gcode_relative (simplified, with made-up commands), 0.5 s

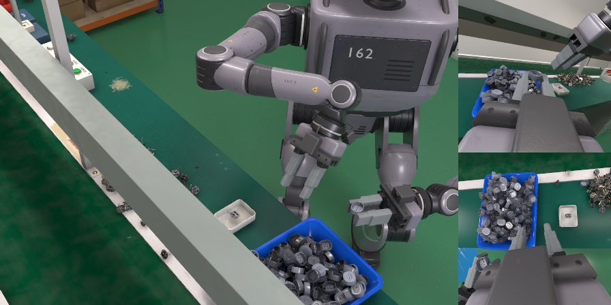R 523 -183 157, 49 -37 -79, -60 -80 0, 39. L 559 -59 133, 40 -91 14, -92 -40 0, 26. Camera 1312 -235 979, -73 -8 -68, -11 99 0

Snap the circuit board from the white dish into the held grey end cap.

T1 G91 G1 X-45.4 Y-71.0 Z-40.5 A-1.9 B-3.5 C-18.2 S39.2
T2 G91 G1 X0.0 Y0.0 Z0.0 A0.0 B0.0 C0.0 S0.5
